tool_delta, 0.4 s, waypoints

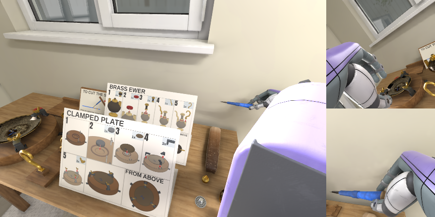R 370 343 513, -72 66 22, 29 0 96, 7, tips 16 31 124, 16 61 125, 6 45 63, -10 42 56. L -519 232 91, -15 82 56, 21 58 -79, 33, tips 15 -23 124, 24 -70 125, 6 -71 125, -10 -40 66. Base. Head -45 35. Camera 565, 0 57 82, 100 0 0

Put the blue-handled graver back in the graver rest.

R531526515496500503493t502522492i504478491m500500500r500499500 L500500500500500500499t499499500m500501500r500500499 B500500500 E500500
